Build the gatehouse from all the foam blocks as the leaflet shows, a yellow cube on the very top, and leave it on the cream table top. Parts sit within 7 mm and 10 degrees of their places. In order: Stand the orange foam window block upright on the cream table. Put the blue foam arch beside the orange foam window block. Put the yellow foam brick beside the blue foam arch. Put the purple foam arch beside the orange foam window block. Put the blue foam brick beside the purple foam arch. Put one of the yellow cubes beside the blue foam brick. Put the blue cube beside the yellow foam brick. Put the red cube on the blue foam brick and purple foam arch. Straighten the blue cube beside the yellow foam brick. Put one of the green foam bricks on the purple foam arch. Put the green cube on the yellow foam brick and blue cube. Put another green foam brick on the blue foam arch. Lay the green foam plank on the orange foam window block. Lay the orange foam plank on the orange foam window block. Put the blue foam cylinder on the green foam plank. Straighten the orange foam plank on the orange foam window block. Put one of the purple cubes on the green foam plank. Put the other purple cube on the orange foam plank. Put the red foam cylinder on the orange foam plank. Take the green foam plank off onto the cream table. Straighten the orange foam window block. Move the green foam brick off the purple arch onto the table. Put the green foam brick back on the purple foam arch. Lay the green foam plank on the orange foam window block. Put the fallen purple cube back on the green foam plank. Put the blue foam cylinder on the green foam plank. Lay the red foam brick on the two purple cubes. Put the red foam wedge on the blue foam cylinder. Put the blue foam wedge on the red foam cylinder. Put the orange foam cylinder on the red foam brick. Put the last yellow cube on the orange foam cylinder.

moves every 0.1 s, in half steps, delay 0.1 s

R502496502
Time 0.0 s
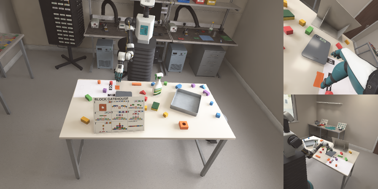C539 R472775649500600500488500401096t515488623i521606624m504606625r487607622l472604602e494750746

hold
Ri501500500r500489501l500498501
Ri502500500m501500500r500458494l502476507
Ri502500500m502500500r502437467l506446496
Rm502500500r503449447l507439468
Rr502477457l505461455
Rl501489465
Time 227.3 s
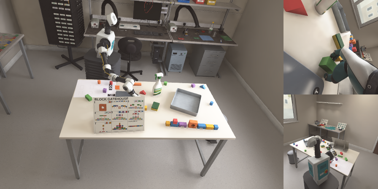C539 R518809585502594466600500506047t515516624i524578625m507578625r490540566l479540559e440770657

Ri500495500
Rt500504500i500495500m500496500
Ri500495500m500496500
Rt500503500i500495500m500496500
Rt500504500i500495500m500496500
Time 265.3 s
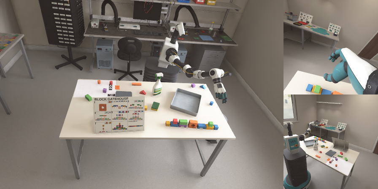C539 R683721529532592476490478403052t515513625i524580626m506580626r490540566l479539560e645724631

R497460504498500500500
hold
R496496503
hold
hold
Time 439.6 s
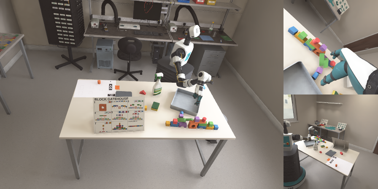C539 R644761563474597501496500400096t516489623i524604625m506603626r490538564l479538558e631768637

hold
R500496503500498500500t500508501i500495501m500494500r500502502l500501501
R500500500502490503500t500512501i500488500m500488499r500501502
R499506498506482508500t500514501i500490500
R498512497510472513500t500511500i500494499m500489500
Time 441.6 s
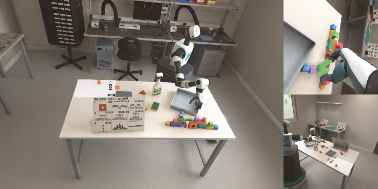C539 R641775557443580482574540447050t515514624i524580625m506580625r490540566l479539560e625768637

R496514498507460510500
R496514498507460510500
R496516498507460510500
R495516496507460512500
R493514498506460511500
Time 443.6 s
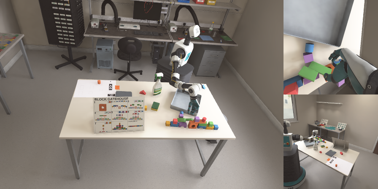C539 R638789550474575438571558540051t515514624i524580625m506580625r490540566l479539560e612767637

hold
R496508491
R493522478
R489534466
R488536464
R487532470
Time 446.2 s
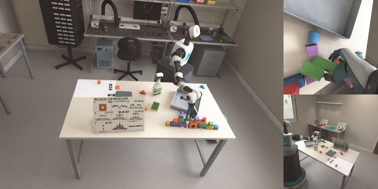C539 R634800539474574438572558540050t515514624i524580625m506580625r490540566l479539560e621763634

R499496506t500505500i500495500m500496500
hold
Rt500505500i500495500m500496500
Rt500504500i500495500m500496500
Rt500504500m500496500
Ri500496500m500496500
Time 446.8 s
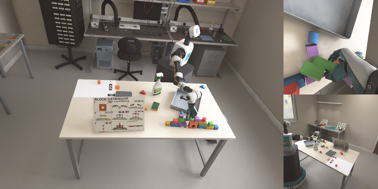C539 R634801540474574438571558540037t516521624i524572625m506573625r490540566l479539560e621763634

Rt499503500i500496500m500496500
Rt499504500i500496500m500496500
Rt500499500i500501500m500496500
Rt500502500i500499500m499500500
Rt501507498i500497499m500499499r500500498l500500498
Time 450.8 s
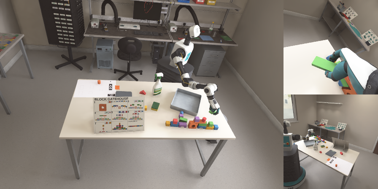C539 R692786553505600499551497414031t515523625i523569626m506569625r490542556l478542551e646769642

R531524504507538480500
R527530502507538480500
R522534503506538481500
R517536502507536482500
R512538503507536482500
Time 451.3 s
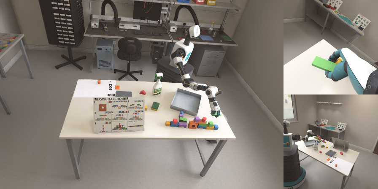C539 R700795553523597501518497402031t515523625i523569626m506569625r490542556l478542551e649773646

R511536502507534482500
R510532503505530484500
R508524501505524486500
R507516502503518490500
hold
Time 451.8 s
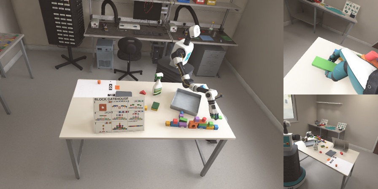C539 R702802553534594499497500400031t515523625i523569626m506569625r490542556l478542551e651776648

hold
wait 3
R501514502502502499500
R504530502500504497500
R504538502
R504530502500502497500
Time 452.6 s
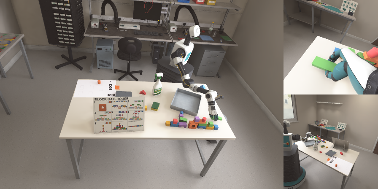C539 R703807553535594499495500400031t515523625i523569626m506569625r490542556l478542551e651777649

R501520502
R500514503t500511497i500494498m499496499r500501499
R498508504
hold
hold
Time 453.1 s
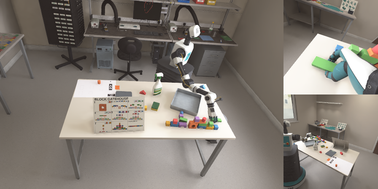C539 R703810553536593498495500400031t515523624i524568625m506569624r490543556l478542551e651778650

hold
Rt501506499i500498500m500498500
Rt500501500i500501500m500500501
Rt500498500i500502500m500502500
Rt500496500i500504500m500505501
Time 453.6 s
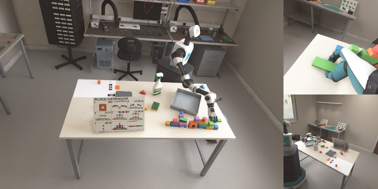C539 R703810552536593498495500400032t515521624i524569625m506568624r490543556l478542551e651778650

Rt500492500i500510500m500511501r500499502l500499501
Rt500492500m500513502r500497503l500500503
Rt500496500m499515502r500498506l500499503
Rm499514503r500499504l501498506
Ri500501500m499512503
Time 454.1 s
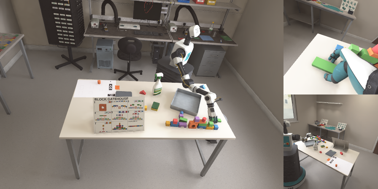C539 R703810553536593498495500400050t515513624i524579625m506577623r490540560l478541554e651778650

Rm499511503r500500502l500500503
R500498503r500500502l500500502
R500484503r500500502
R500460503r500500502
R500432503m500502501r500500502
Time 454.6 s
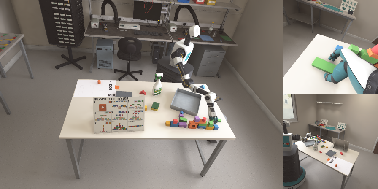C539 R703808553535594499495501400055t515514624i524579625m505588626r490540564l478539559e651777649

R500402503500500503500m501494499r500500502
R501388504499498506500m501492499
R496378501498498507500m500493499
R486378498498498507500
R464390489498498507500
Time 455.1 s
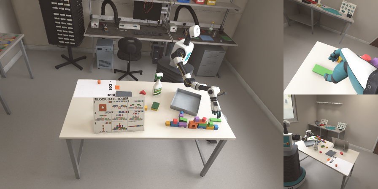C539 R702783552532595498495499400052t515514624i524579625m506581625r490540566l478539559e654768645

R437406480498496507500
R413436470
R395462464498498504500
R390484463498498507500
R387492463498498507500
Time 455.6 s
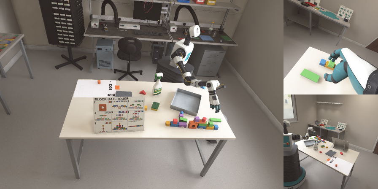C539 R682770545528596497498498400051t515514624i524579625m506580625r490540566l478539559e644762638

R388494464498498507500
R386494465498498507500
R388496464498498507500
R387494463496498505500
R390502463496498505500
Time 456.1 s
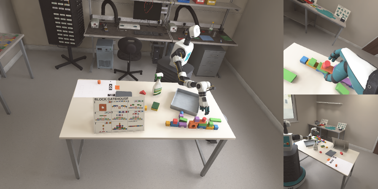C539 R658770536523597496500496400051t515514624i524579625m506580625r490540566l478539559e628758633

R391516465496498505500
R410540470498498507500
R433564478498498507500
R463574488
R485568496498500504500
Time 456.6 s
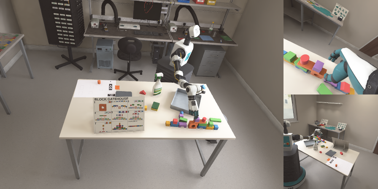C539 R636779528519598495502495400051t515514624i524579625m506580625r490540566l478539559e618757632

R498546501
R501522504
R501502504
hold
hold
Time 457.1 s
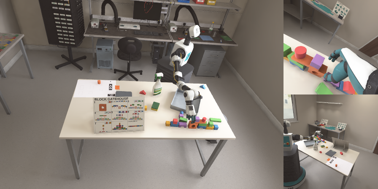C539 R635787527517598495502494400051t515514624i524579625m506580625r490540566l478539559e618759633

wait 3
R506518508
R511540512497498500500
R514554512
R509548508
R506536505
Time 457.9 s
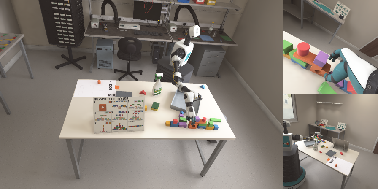C539 R637795528517598494503493400051t515514624i524579625m506580625r490540566l478539559e617765635

R505524506
R502510506
R501502504
hold
hold
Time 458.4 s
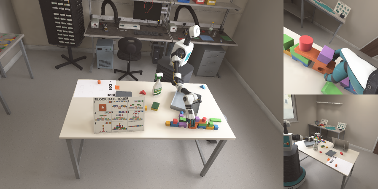C539 R638800528517598494503493400051t515514624i524579625m506580625r490540566l478539559e618766636

hold
Rt500505500i500495500m500495500
hold
Ri500495500m500495500
Rt500504500i500495500m500495500
Rt500504500m500495500
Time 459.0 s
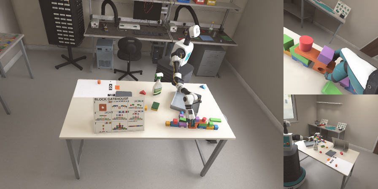C539 R638800528517598494503493400041t515518624i524574625m506575625r490540566l478539559e618766636

Rt500504500i500496500m500495500
Rt500504500i500496500m500495500
Rt500504500i500496500m500495500
Rt501500500i499500500m500499500
Rt500505499i499499500m500498499
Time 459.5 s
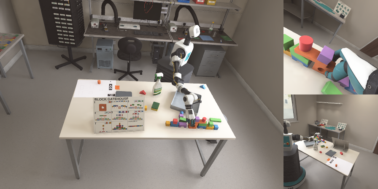C539 R638800528517598494503493400033t515521625i524569625m506569626r490540566l478539559e618766635

Rt501510498i499497499m500497498r500500497l501500498
Rt501513497i500495499m500495498
Rt501511498r500500497l501500497
R499494506t500511498i500494499m500494498r500500497
Ri499494499l501500498
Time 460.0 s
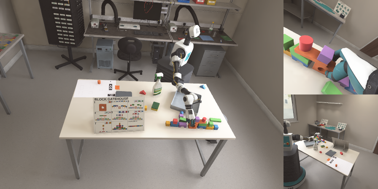C539 R638800528517598494503493400031t515523624i524569625m506569625r490540562l479539556e618766636

R499494508500502500500r500500497l500500498
R499496508500504500500r500500497l500500498
R497496510500506500500
R497496510500506500500r500501497l500501498
R500496510500506500500
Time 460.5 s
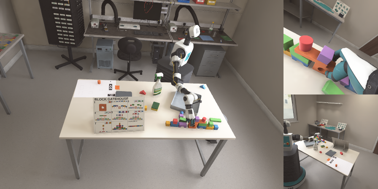C539 R638800530517598493499493400031t515523624i524569625m506569625r490541558l479540553e616767636

R499494508500506500500
R499496508r499501499l500501499
hold
hold
Rr500502499l500501499
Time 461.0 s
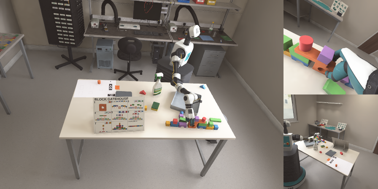C539 R638800530517598493497493400033t515522624i524569625m506569625r490543556l478542551e616768637

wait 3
Rt500506499i500497499m500497499
Rt499500500i500499500m500499500
Rt500498500i500502500m500502500
R501494504499502498500t500496500i500505500m500505500
Rt500491500i500511500m500511500r500499502l500499501
Rt500492500r500499503l501497503
Rt500495500r500498506l500499504
Rt501499500i500501500m500501500r500499504l500499503
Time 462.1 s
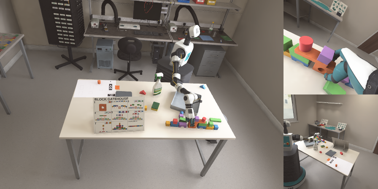C539 R638800530518598492496493400052t514513624i524580625m506580625r490541560l478540554e616769637

Rr500497504l500501504
Rr500498504l501499504
R498486504l501499504
R498470504
R498454504498496504500r500501501
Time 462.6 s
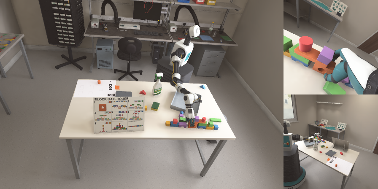C539 R638797530518598492496493400051t515513624i524580625m506580625r490539565l479539559e615768637

R496444505496490508500r500501501
R492444503494482512500
R490446503489474516500
R486450501487466520500
R481456502487464522500
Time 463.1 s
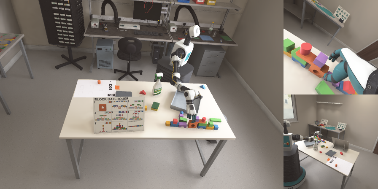C539 R636787530509599488513487402051t515513624i524580625m506580625r490540566l479539559e613765635

R476456501487464522500
R476458501486464521500
R473458500487466520500
R474460499487466520500
R476462501487468520500
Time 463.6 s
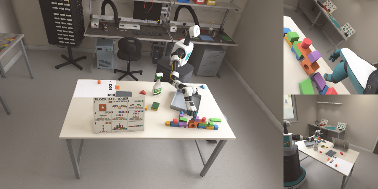C539 R629778529496598479543483412051t515513624i524580625m506580625r490540566l479539559e607761634

R480468503489472518500
R485476504492480513500
hold
R497492502
hold
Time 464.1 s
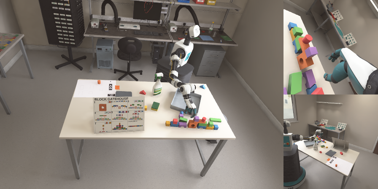C539 R626773528490596472557483420051t515513624i524580625m506580625r490540566l479539559e605758634

hold
B500501500
B499510499
B499524497
B498539496
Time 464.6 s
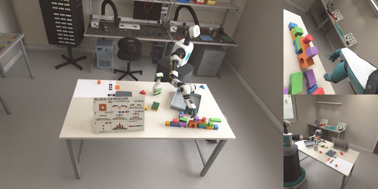C539 R628774532491596473557483419051t515513624i524580625m506580625r490540566l479539559e607758638

B498547495
B497546495
B498537496
B499520498
hold
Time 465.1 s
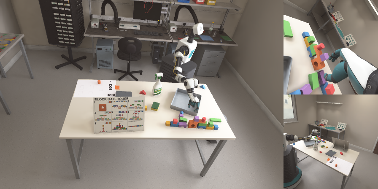C539 R638772548489595472556483419051t515513624i524580625m506580625r490540566l479539559e618758653

hold
hold
hold
hold
hold
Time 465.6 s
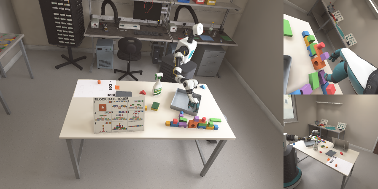C539 R637773547490596472556483419051t515513624i524580625m506580625r490540566l479539559e617758653

hold
hold
hold
hold
R497498505497492505500t500498500i500503500m500503500
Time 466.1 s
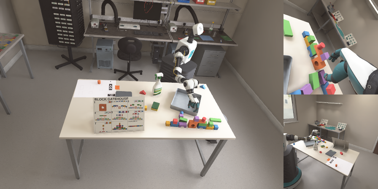C539 R637773547490596473556483419051t515513624i524580625m506580625r490540566l479539559e617758653

R490500503495486509500t500486500i500514500m500514500
R484504502493478513500t500483500i500517500m500517500
R481504502490472516500
R480506503489470519500
R480504503489470519500
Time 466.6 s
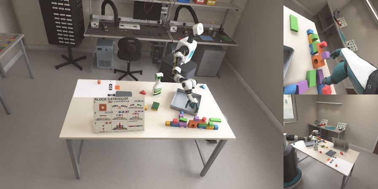C539 R633775546484592463573486433086t515496624i524597625m506597625r490540566l479539559e613758654

R481506502489468519500
R480504503489468519500
R480506503489468519500
R480506503489470519500
R480506503489472519500
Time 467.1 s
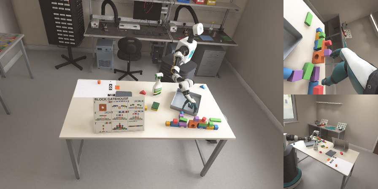C539 R628777545482585451589494455086t515496624i524597625m506597625r490540566l479539559e609756655

R482504504489474516500
R485504504493478513500
R488500504495482509500
R492498503497490505500
hold
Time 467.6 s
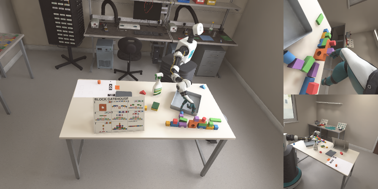C539 R625778544482581444595500469086t515496624i524597625m506597625r490540566l479539559e608755655

hold
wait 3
R499518506
R501544504
R500574503
R500586500
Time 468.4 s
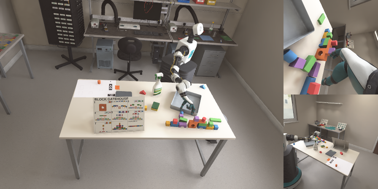C539 R625784544482581444595500469086t515496624i524597625m506597625r490540566l479539559e608757655

R500590503498498501500
R500584503
R499568506
R501550504
R501532504
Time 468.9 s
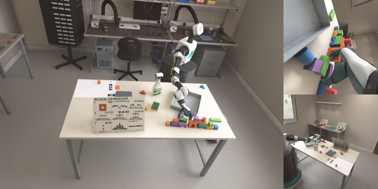C539 R625805543482581444595500470086t515496624i524597625m506597625r490540566l479539559e612762656

R502524506
R501510507
hold
hold
hold
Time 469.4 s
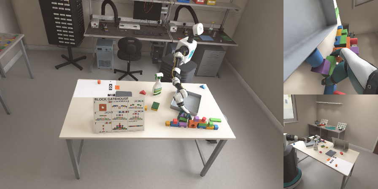C539 R625809543482581444595500470086t515496624i524597625m506597625r490540566l479539559e614762656

hold
hold
R501494507
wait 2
R501466507t500506500i500494500m500494500
R505438509503502500500t500512500i500488500m500488500
R518412516512508499500t500512500i500488500m500488500
